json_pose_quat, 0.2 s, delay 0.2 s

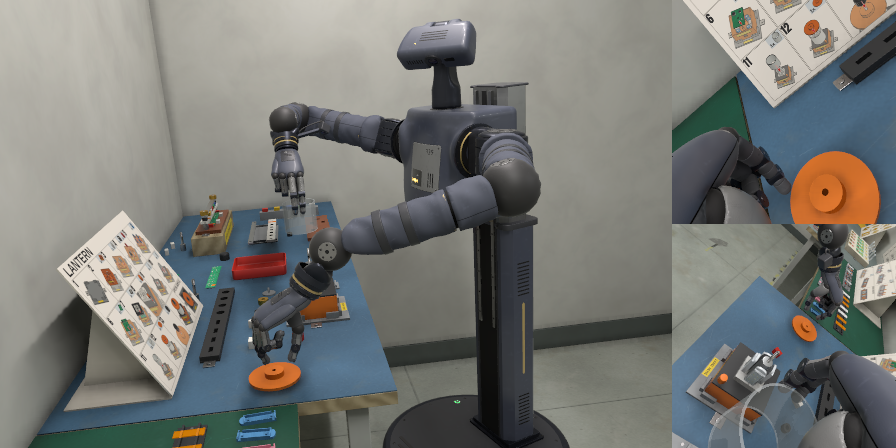R 422 -106 228, 0 0 -100, 33 94 0, 76, tips 16 2 125, 24 94 126, 6 93 125, -10 42 56, -22 41 51. L 636 304 61, 2 -1 -100, -94 34 -2, 17, tips 15 -24 124, 16 -70 126, 6 -43 74, -10 -40 66, -22 -39 60. Base. Camera 904 1241 555, -38 -89 -26, -91 41 -9
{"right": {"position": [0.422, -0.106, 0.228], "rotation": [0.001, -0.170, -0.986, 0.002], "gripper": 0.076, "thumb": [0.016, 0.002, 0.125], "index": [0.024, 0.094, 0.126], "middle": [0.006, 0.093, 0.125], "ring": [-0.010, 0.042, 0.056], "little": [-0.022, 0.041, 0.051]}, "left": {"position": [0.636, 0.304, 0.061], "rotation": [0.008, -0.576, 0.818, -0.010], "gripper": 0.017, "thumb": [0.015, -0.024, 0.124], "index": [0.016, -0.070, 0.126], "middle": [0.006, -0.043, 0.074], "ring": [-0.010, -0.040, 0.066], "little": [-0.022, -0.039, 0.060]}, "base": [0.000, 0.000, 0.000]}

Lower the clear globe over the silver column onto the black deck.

{"right": {"position": [0.448, -0.009, 0.239], "rotation": [-0.002, -0.170, -0.985, -0.001], "gripper": 0.061, "thumb": [0.015, 0.012, 0.125], "index": [0.023, 0.091, 0.127], "middle": [0.006, 0.085, 0.125], "little": [-0.021, 0.041, 0.051]}, "left": {"gripper": 0.018, "index": [0.015, -0.070, 0.126], "little": [-0.021, -0.039, 0.060]}}
